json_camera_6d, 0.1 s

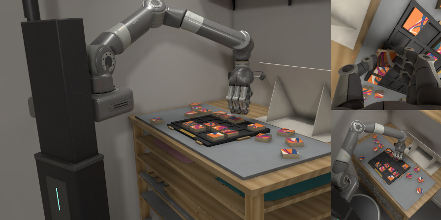R 338 -12 1580, 5 97 23, -59 21 -78, 46, tips 0 -35 175, 30 31 178, 0 34 178, -30 34 178. Base. Camera 482, -6 -97 -24
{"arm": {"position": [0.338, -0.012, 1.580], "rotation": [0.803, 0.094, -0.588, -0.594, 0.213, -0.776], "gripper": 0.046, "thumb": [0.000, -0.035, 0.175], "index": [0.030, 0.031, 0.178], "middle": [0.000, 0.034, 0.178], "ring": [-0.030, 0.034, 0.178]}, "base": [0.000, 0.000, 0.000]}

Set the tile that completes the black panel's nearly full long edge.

{"arm": {"position": [0.340, 0.004, 1.540], "rotation": [0.574, 0.165, -0.802, -0.818, 0.159, -0.552], "gripper": 0.031, "thumb": [0.000, -0.030, 0.174], "index": [0.030, 0.031, 0.178], "middle": [0.000, 0.029, 0.177], "ring": [-0.030, 0.031, 0.177]}, "base": [0.000, 0.000, 0.000]}
